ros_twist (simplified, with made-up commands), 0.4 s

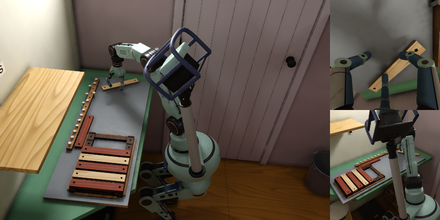R 345 -352 68, 1 1 -100, 54 -84 0, 71, tips 0 -43 147, 37 22 146, -37 22 147. Base. Camera 182 1256 1262, -7 -76 -65, -100 3 6

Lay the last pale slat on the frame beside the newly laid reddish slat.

twist: {linear: {x: -0.005, y: -0.146, z: -0.012}, angular: {x: -0.01, y: 0.02, z: -0.24}}
gripper: {position: 0.071}
thumb: {thumb_x: 0.000, thumb_y: 0.000, thumb_z: 0.000}
index: {index_x: 0.000, index_y: 0.000, index_z: 0.000}
middle: {middle_x: 0.000, middle_y: 0.000, middle_z: 0.000}
cmd_vel: {linear: {x: 0.000, y: 0.000}, angular: {z: 0.000}}
